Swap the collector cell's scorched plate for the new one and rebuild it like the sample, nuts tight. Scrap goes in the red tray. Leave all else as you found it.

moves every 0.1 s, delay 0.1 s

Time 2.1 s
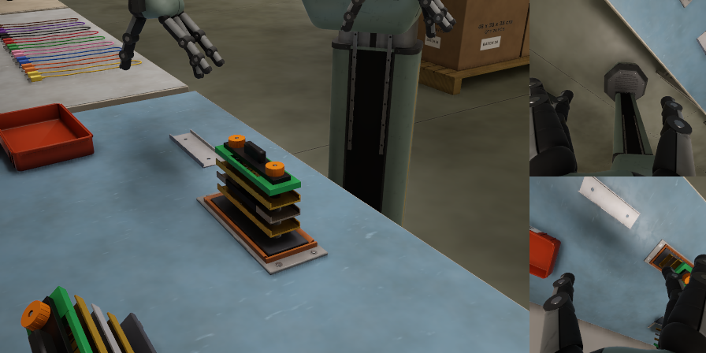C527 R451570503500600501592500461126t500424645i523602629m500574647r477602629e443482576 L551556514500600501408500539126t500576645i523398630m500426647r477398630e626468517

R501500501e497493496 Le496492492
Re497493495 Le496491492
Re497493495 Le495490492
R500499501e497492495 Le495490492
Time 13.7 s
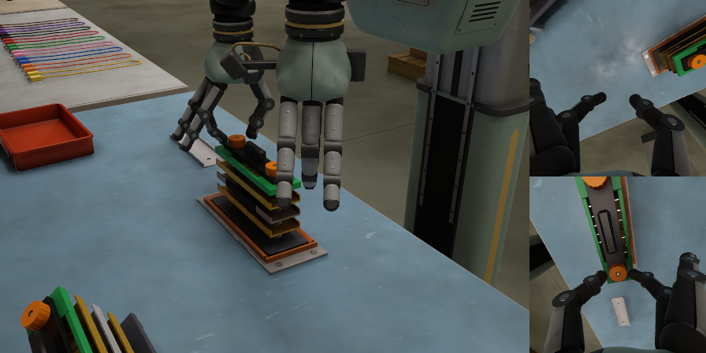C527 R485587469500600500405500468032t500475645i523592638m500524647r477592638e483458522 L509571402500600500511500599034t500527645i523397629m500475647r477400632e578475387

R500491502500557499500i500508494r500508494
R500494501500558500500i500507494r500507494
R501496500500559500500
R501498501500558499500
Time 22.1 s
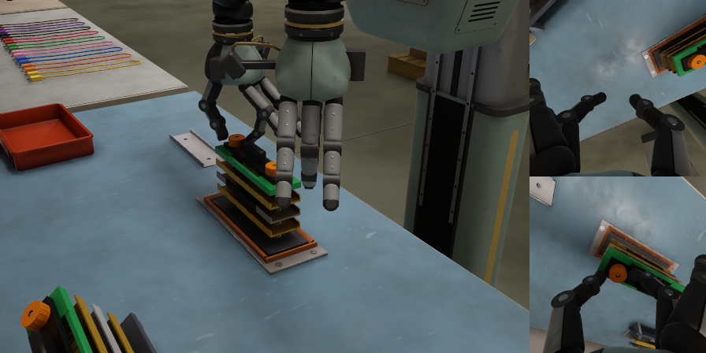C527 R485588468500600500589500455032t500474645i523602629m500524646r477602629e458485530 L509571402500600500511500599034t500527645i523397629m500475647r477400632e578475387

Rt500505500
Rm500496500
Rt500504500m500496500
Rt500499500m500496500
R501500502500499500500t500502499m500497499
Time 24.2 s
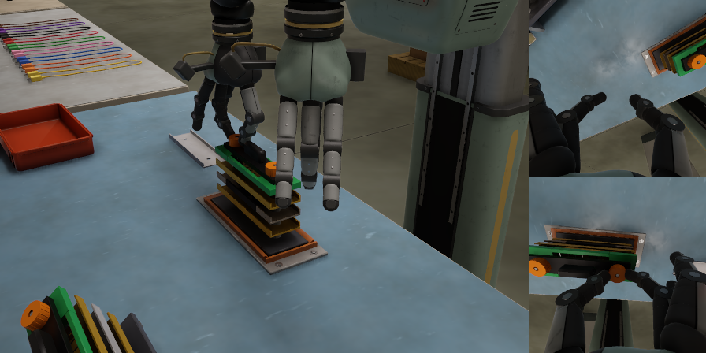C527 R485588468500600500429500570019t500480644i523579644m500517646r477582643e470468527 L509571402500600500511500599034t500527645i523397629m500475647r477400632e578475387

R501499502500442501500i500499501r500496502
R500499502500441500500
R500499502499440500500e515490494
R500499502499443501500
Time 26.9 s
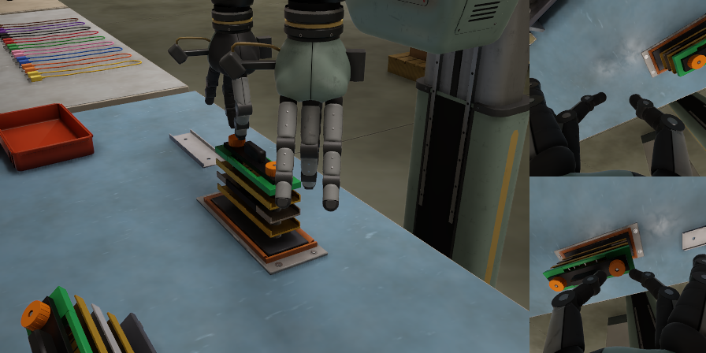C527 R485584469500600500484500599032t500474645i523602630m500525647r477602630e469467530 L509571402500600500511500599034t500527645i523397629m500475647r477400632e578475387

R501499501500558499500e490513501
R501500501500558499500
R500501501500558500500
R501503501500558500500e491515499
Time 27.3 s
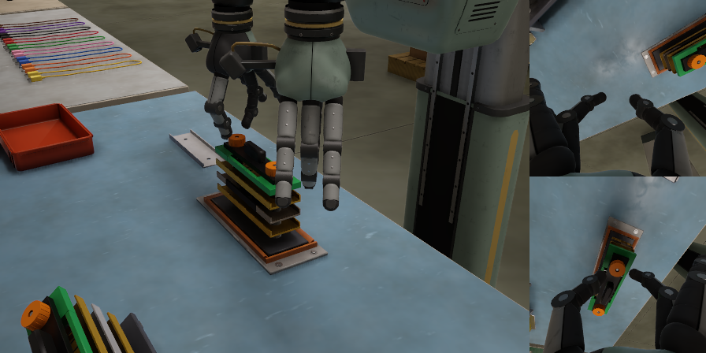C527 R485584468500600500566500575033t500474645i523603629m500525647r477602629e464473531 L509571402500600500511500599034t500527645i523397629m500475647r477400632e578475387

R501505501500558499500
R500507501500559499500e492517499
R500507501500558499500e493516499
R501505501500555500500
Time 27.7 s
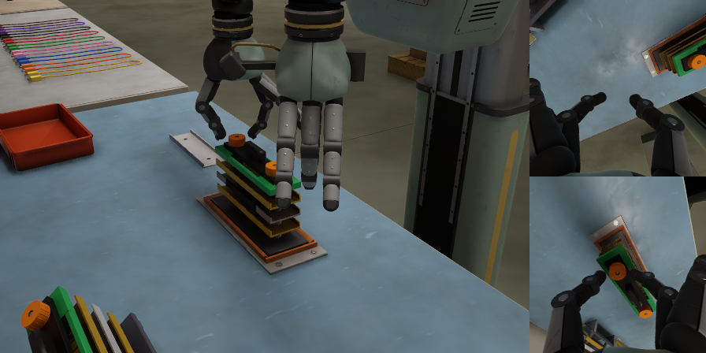C527 R485587468500600500600500497033t500474645i523603629m500525647r477602629e460480531 L509571402500600500511500599034t500527645i523397629m500475647r477400632e578475387

R501502501500536500500
R501501502500514500500
hold
hold
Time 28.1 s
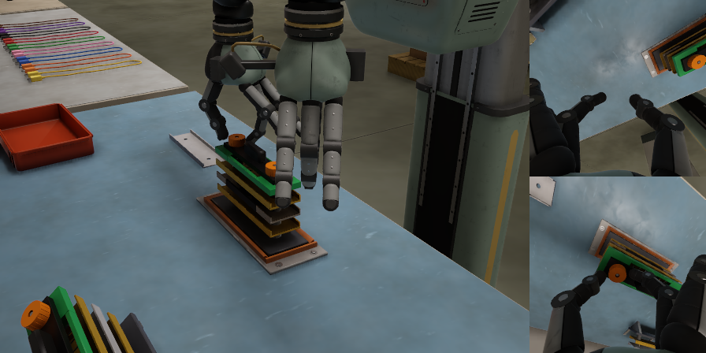C527 R485588468500600500589500455033t500474645i523603629m500525647r477602629e458484530 L509571402500600500511500599034t500527645i523397629m500475647r477400632e578475387

R500499502500499500500t500502500m500499500
R500500502500498500500t500505500m500495500
hold
Rt500505500m500495500
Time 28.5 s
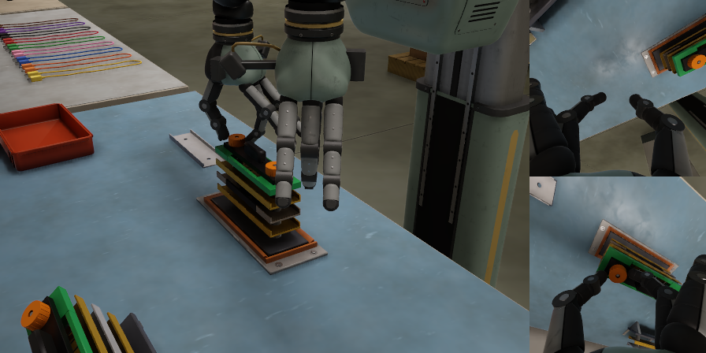C527 R485588468500600500590500456028t500476645i523603629m500522647r477602629e458484530 L509571402500600500511500599034t500527645i523397629m500475647r477400632e578475387

R501499501t500505500m500495500
R501499501500499500500t500501500m500499500
R501499501500493500500t500506498i500499501m500491497r500499501
R501499502499483500500t500512495i500496504m500482492r500497503
R501499502499466500500t500516493i500493506m500476489r500495504
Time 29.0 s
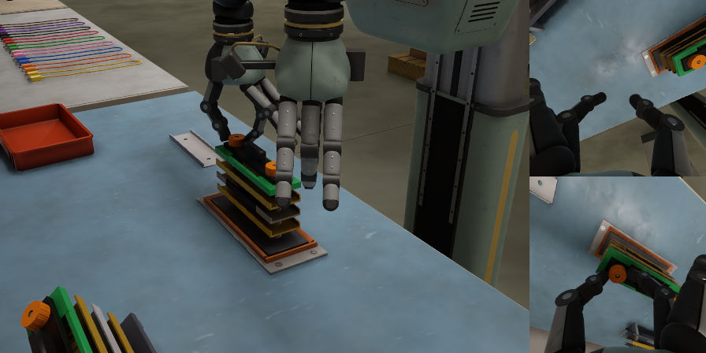C527 R485588468500600500592500460023t500478645i523602629m500519647r477602629e459484530 L509571402500600500511500599034t500527645i523397629m500475647r477400632e578475387

R501499501500450501500i500493506m500478490r500494505e507488497
R501498501500443501500t500516494i500493505m500478491r500494505
R501498502500441501500i500493505r500494505e508486497
R501498502500440500500i500494504r500493505
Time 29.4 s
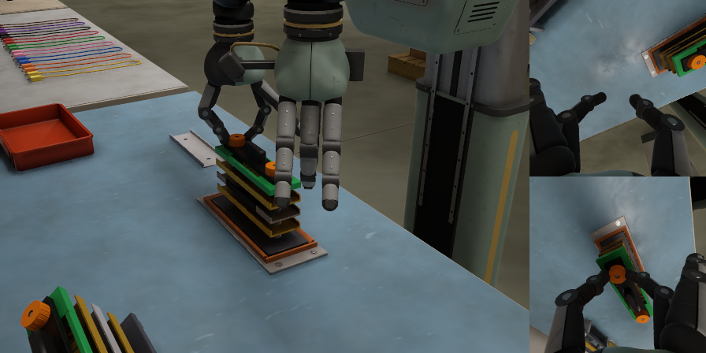C527 R485588469500600500597500525020t500480644i523595636m500517646r477596634e461480530 L509571402500600500511500599034t500527645i523397629m500475647r477400632e578475387

R501498502500441500500i500493504r500493504e509486498
R501498502500440501500i500494504r500493504
R501498502499441501500i500494503r500493504
R501498502499441500500i500495503r500493504e510487498
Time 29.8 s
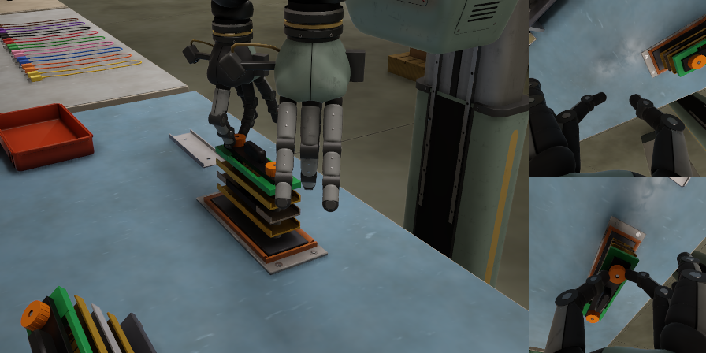C527 R485588469500600500541500591020t500480645i523587641m500517646r477588640e465474529 L509571402500600500510500599034t500527645i523397629m500475647r477400632e578475387

R501499502500441500500i500497501r500493504
R501498502500441501500i500497501r500494503
R501498502500440501500
R501499502500440501500i500496502e514487495
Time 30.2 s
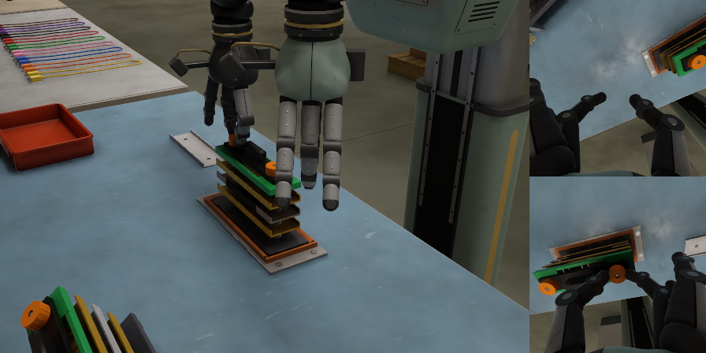C527 R485588469500600500455500589020t500480645i523582643m500517646r477580644e469468527 L509571402500600500511500599034t500527645i523397629m500475647r477400632e578475387

R501498502499440500500
R501498502500441500500
R500499502500441501500e515489493
R500498502499441501500
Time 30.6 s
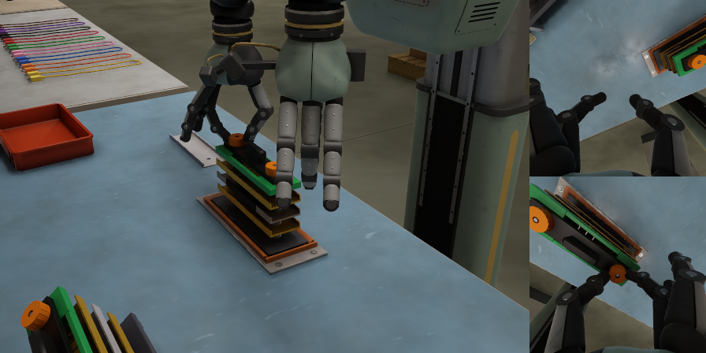C527 R485588468500600500402500520020t500480645i523578645m500517646r477578645e475463525 L509571402500600500511500599034t500527645i523397629m500475647r477400632e578475387

R500498502500446500500
R500499502500466500500
R500499502500488500500
hold
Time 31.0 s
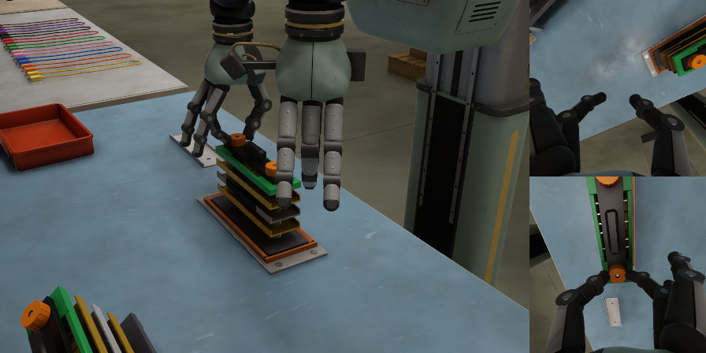C527 R485588468500600500414500449020t500480644i523578645m500518646r477578645e481460523 L509571402500600500511500599034t500527645i523397629m500475647r477400632e578475387

hold
Rt500512496m500483494
R500498502500501500500t500504499m500494498
Rt500499500m500501500
R500499502
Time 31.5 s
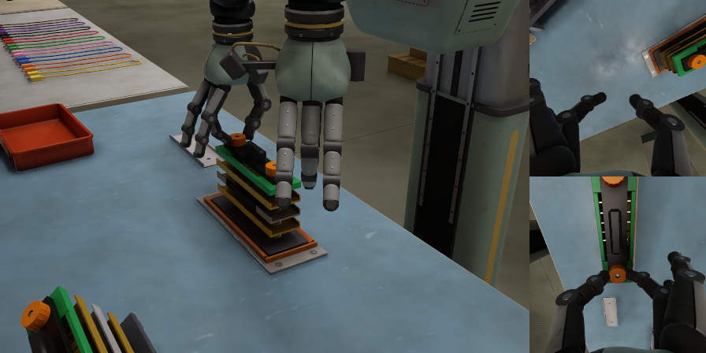C527 R485588468500600500415500448021t500480645i523578645m500518646r477578645e481459523 L509571402500600500511500599034t500527645i523397629m500475647r477400632e578475387

Rt500499500
R500499502499502500500m500500499
R500498502500510500500t500497500m500502500
R500496502500521500500t500496500m500504500e497501501
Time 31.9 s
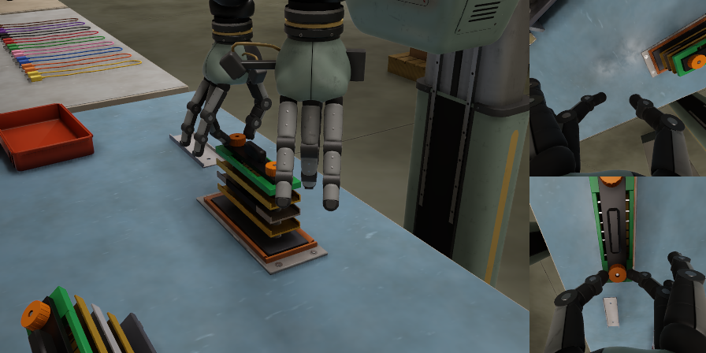C527 R485588469500600500413500451025t500478645i523578645m500520646r477578645e481459523 L509571402500600500511500599034t500527645i523397629m500475647r477400632e578475387

R501493501500538500500e494502505
R501491501500551500500t500498500i500508496r500508496e489505508
R500492502500557499500i500514492r500514492e486508508
R500493502500559499500i500519488m500501500r500514492e486508507
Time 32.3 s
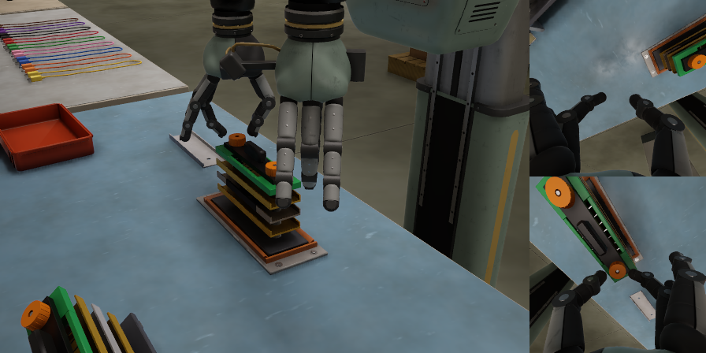C527 R485585469500600500401500510032t500474645i523582644m500524647r477582643e478460526 L509571402500600500511500599034t500527645i523397629m500475647r477400632e578475387

R501497501500558499500i500513491r500513491e487511505
R501499501500557500500i500511492r500511492
R501499501500559500500i500507494r500509493
R501499501500558500500i500505496
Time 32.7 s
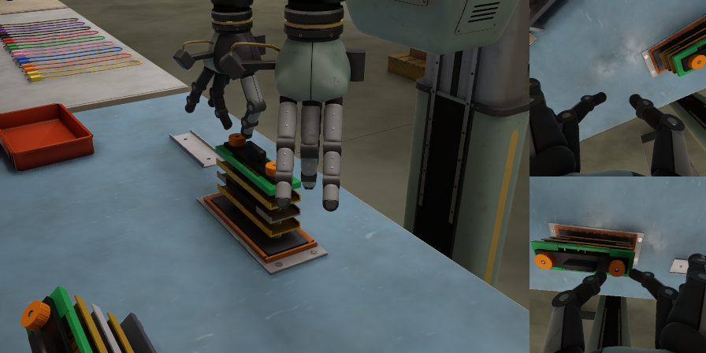C527 R485584469500600500445500583032t500474645i523599632m500524647r477598633e472464529 L509571402500600500511500599034t500527645i523397629m500475647r477400632e578475387

R501500502500558499500e489512501
R500500502500559499500
R501499501500558500500r500501499
R501500501500558500500
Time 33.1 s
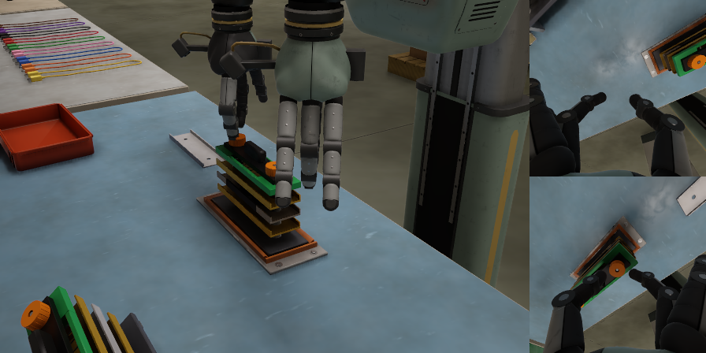C527 R485584469500600500530500595032t500474645i523603629m500524647r477602630e467470530 L509571402500600500511500599034t500527645i523397629m500475647r477400632e578475387

R501501501500558499500e491514501
R501504501500557499500
R500506501500558499500
R500507502500559500500e491517499
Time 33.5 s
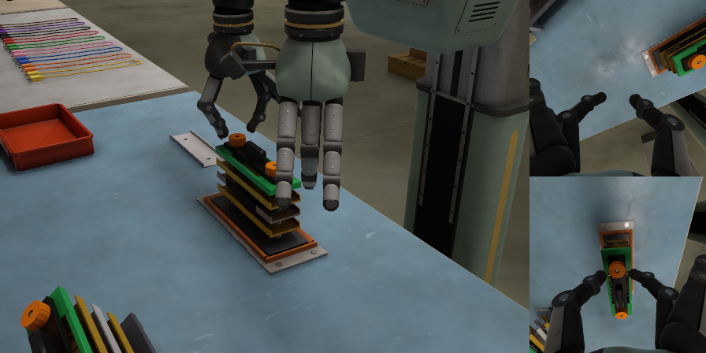C527 R485585469500600500592500539032t500474645i523602629m500524647r477603629e462476531 L509571402500600500511500599034t500527645i523397629m500475647r477400632e578475387

R500506502500559500500e493515498
R501505501500554499500e494514498
R501502501500534499500e496510499
R500500502500511500500
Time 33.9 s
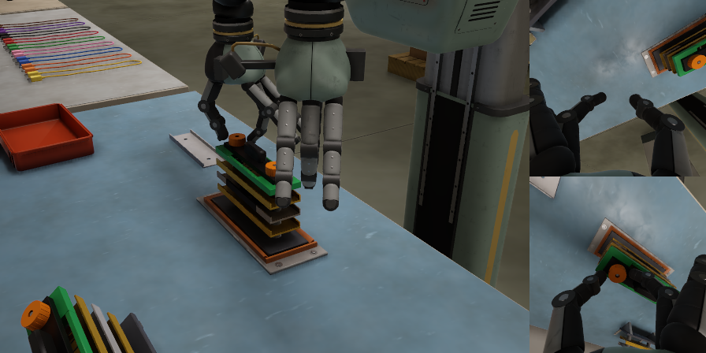C527 R485588468500600500591500459032t500474645i523602629m500524647r477603629e459483531 L509571402500600500511500599034t500527645i523397629m500475647r477400632e578475387

hold
hold
Rt500502500m500498500
R501500501500499500500t500505500m500495500
Rt500505500
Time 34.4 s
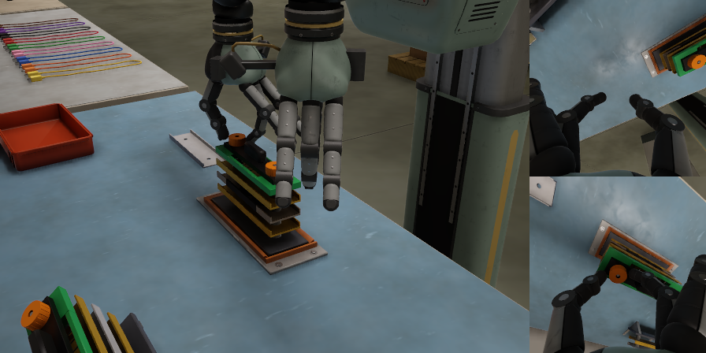C527 R485588469500600500590500456031t500475645i523602629m500523647r477603629e458484531 L509571402500600500511500599034t500527645i523397629m500475647r477400632e578475387

Rt500505500m500495500
Rt500505500m500495500
R501499501500499500500t500504499m500495499
R501499501500493500500t500509496i500497502m500486494r500495504
R501499501500483500500t500515494i500494505m500478490r500494505
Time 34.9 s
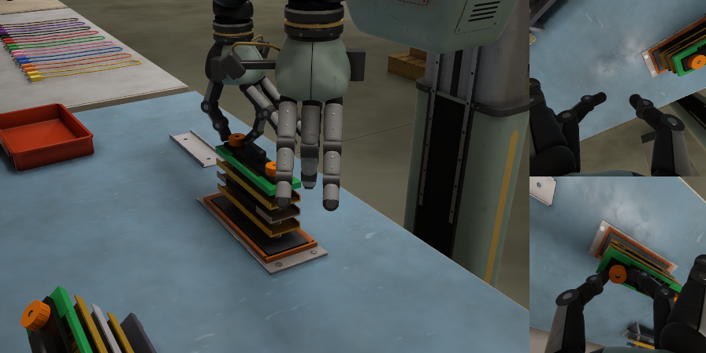C527 R485588469500600500590500457023t500479646i523602629m500520647r477603629e459484530 L509571402500600500511500599034t500527645i523397629m500475647r477400632e578475387

R501499501499465501500t500516493i500494505m500477489r500494505
R500499501499450501500t500517493i500494505m500477490r500494505e507488498
R500498501500443501500i500494505r500494505
R501498501500441501500t500516494i500493505r500493505
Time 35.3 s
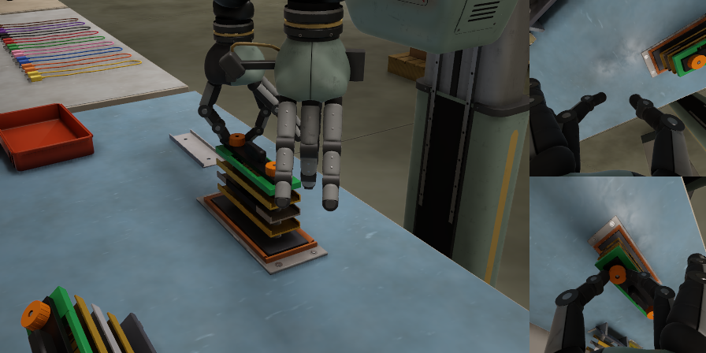C527 R485588469500600500600500504021t500480645i523596635m500518646r477596634e460481530 L509571402500600500511500599034t500527645i523397629m500475647r477400632e578475387

R501499501500441500500i500493505r500493504e508487498
R501498501500441500500r500493504
R501498502500441501500i500496502r500493504
R501498502499440501500i500498501r500493504e510487497
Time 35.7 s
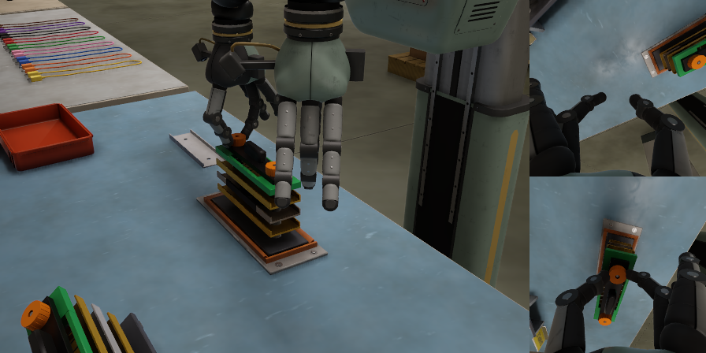C527 R485588469500600500560500580021t500480645i523589640m500518646r477587640e464475529 L509571402500600500511500599034t500527645i523397629m500475647r477400632e578475387

R501498502499440500500i500498501r500494503
R501498502500441501500i500496502r500496502
R501498502500441501500r500497501e513487495
R501498502500442501500
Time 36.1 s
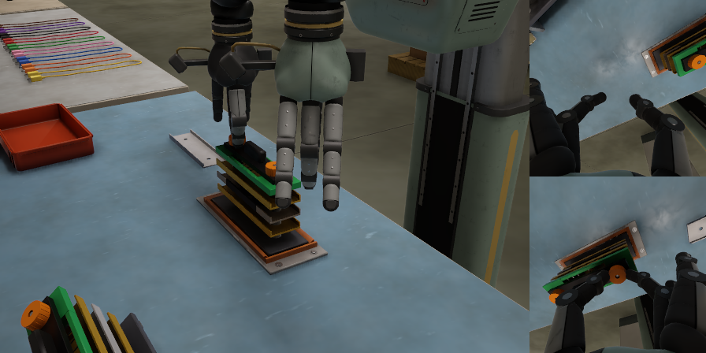C527 R485588469500600500474500597021t500480645i523585642m500518646r477581644e468469527 L509571402500600500510500599034t500527645i523397629m500475647r477400632e578475387

R501498502500441500500i500497501r500498501
R501498502500441500500e514489495
R501498502499441500500i500497501
R501498502499441501500i500497501
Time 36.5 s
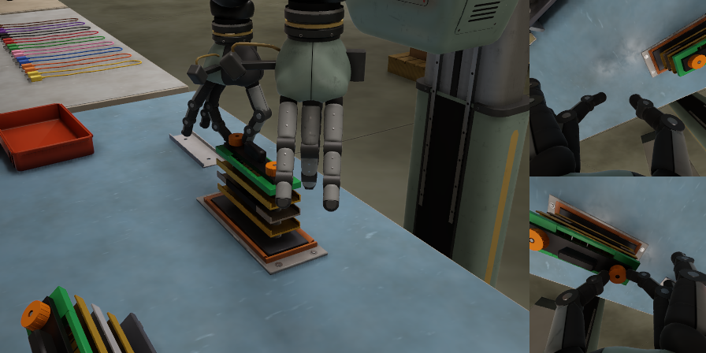C527 R485588468500600500409500541021t500480645i523581644m500518646r477578645e475464525 L509571402500600500511500599034t500527645i523397629m500475647r477400632e578475387

R500497502500441501500
R500497502500445501500e516489493
R500497502500466500500
R500497502500488500500
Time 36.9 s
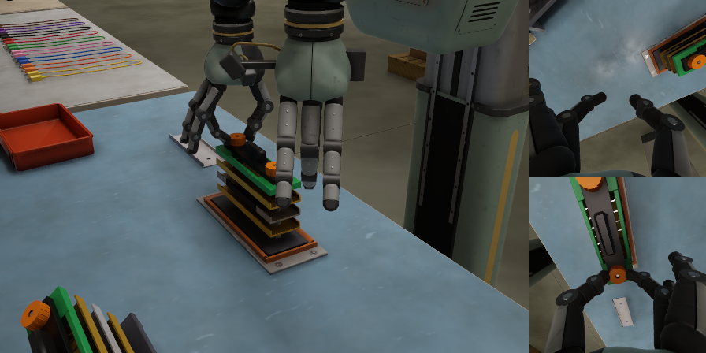C527 R485588468500600500410500457021t500480645i523578645m500518646r477578645e481459523 L509571402500600500511500599034t500527645i523397629m500475647r477400632e578475387

hold
hold
Rt500512495m500482493
R500497502500501500500t500504499m500494498
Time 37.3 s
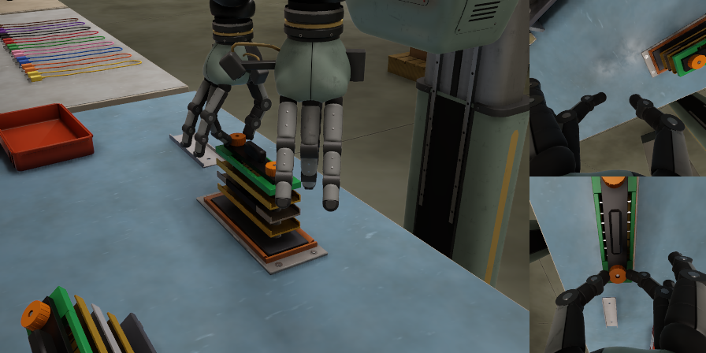C527 R485588468500600500415500447021t500480645i523578645m500518646r477578645e482459522 L509571402500600500511500599034t500527645i523397629m500475647r477400632e578475387

Rt500499500m500501500
R500498502500501500500
R500498502t500499500
R500498502500502500500m500500499
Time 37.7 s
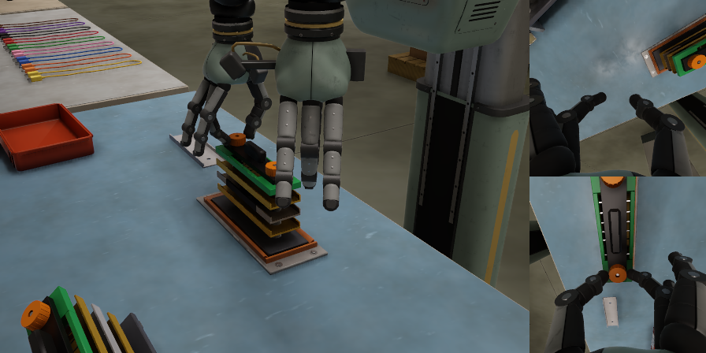C527 R485587469500600500414500448025t500478645i523578645m500521647r477578645e482459523 L509571402500600500511500599034t500527645i523397629m500475647r477400632e578475387

R500499501500510500500t500497500m500502500
R500498501500521500500t500496500m500504500
R501495502500537500500t500497499m500503500
R501492502500551500500i500511494r500512494e478513512
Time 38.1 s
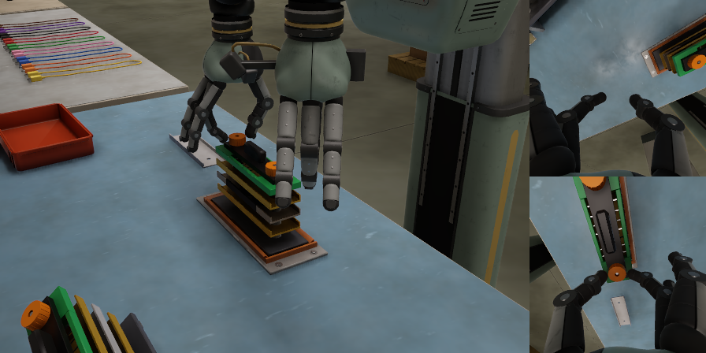C527 R485587469500600500405500469030t500475645i523578645m500523646r477578645e481459523 L509571402500600500511500599034t500527645i523397629m500475647r477400632e578475387

R500492502500557499500t500499500i500514492m500501500r500516491e477515512
R500493502500559499500i500517490
R501496501500559500500i500514491r500511492
R501498501500558500500i500511492r500510492
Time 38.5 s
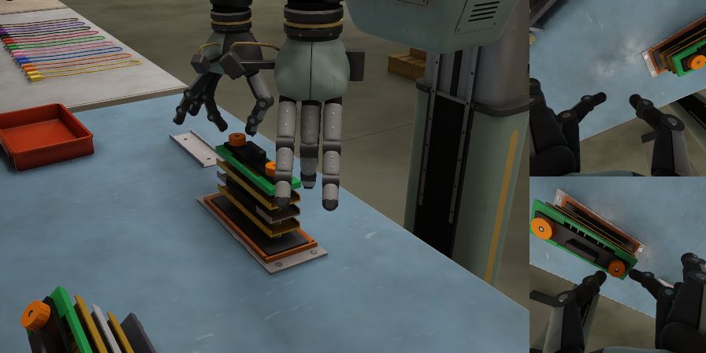C527 R485584469500600500414500552032t500474645i523594636m500524646r477593637e473464528 L509571402500600500511500599034t500527645i523397629m500475647r477400632e578475387

R501499501500558500500r500508493
R501500502500558499500e490512502
R501500502500558499500r500503498
R501500502500559500500i500501499
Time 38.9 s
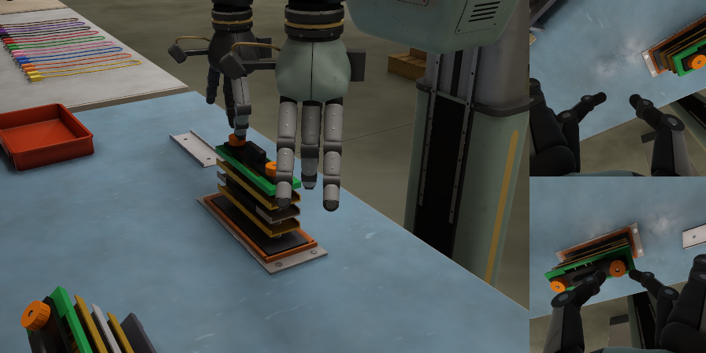C527 R485584469500600500485500599033t500474645i523602630m500524646r477601630e467469530 L509571402500600500511500599034t500527645i523397629m500475647r477400632e578475387

R501499501500559500500
R501499501500557499500e492512501
R501502501500558499500
R500504501500559500500
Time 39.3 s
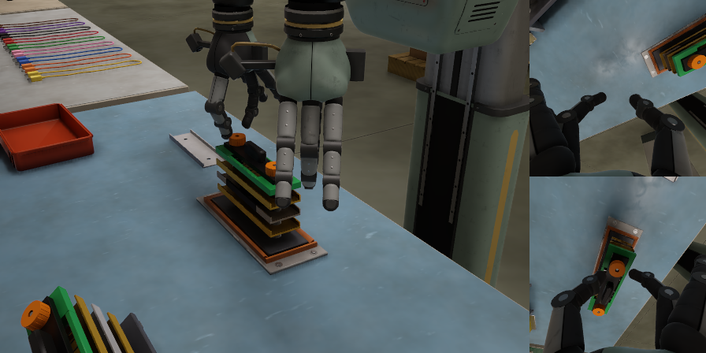C527 R485584469500600500566500575033t500474645i523602629m500524646r477603629e463475531 L509571402500600500511500599034t500527645i523397629m500475647r477400632e578475387

R500505501500559500500e492517498
R500506501500558499500e493516498
R501507501500559499500e495513498
R501506502500555500500e497509498
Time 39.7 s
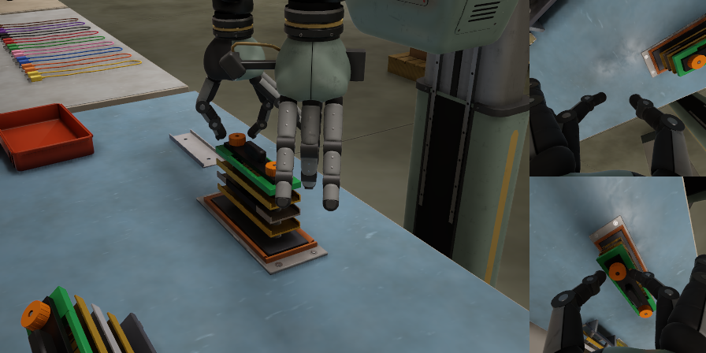C527 R485587468500600500600500496033t500474645i523602629m500524646r477603629e459482531 L509571402500600500511500599034t500527645i523397629m500475647r477400632e578475387

R501502501500534500500
R501500501500512500500
hold
hold
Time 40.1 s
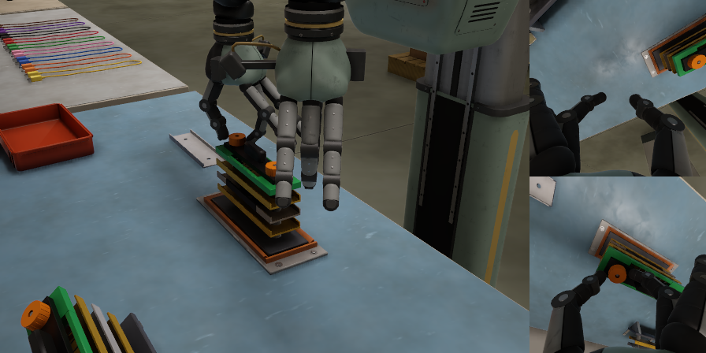C527 R485588468500600500589500455033t500474645i523602629m500524646r477603629e458484530 L509571402500600500511500599034t500527645i523397629m500475647r477400632e578475387

Rt500502500m500499500
R500499502499499500500t500505500m500496500
Rt500505500
Rt500505500m500496500
R501499501t500505500m500496500
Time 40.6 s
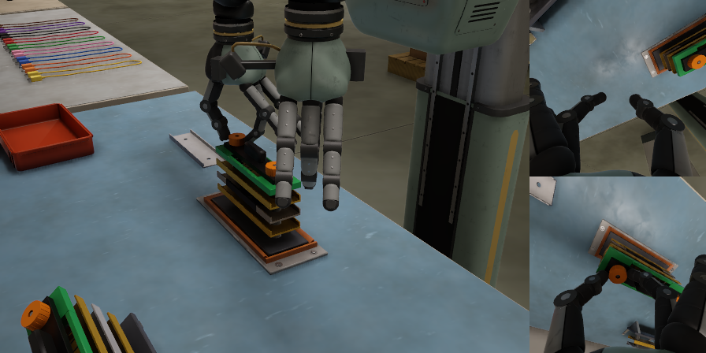C527 R485588469500600500590500456025t500478645i523602629m500521646r477603629e458484531 L509571402500600500511500599034t500527645i523397629m500475647r477400632e578475387

R501499501500499500500t500505500m500496500
R501499501500493500500t500503499m500497499
R501499501500483500500t500508497i500496503m500488496r500498502
R501499501500466500500t500514494i500494505m500480491r500494505
